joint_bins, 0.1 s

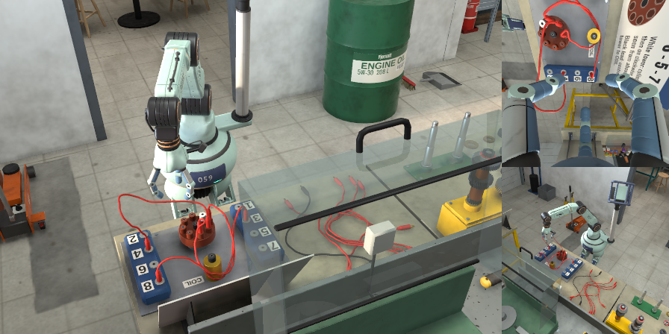R joints 24 24 67 3 82 4, 505 -219 370, 0 -1 -100, 88 -47 0, 70, tips 0 -43 147, 37 21 147, -37 21 147. Torso joints 282. Base. Camera 1617 -423 1280, -74 29 -60, 38 92 -3

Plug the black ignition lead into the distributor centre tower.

128 128 128 128 128 128 125 128 128 128 128 128 128 128 128 128 128 128 128 128
